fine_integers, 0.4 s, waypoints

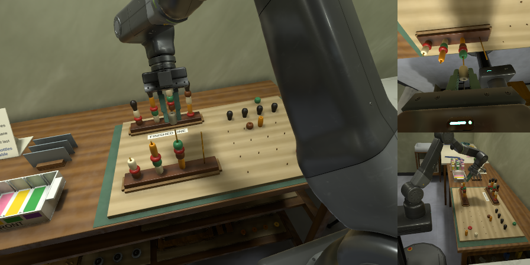R 502 208 219, -50 5 -86, -9 -100 0, 22. Base. Camera 16 243 533, 77 -16 -61, -27 -96 -9
50192,20828,21927,-30047,1386,8107,2183,0,0,0

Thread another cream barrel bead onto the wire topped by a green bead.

48554,20931,21481,-30049,1389,8105,1794,-5,-3,0
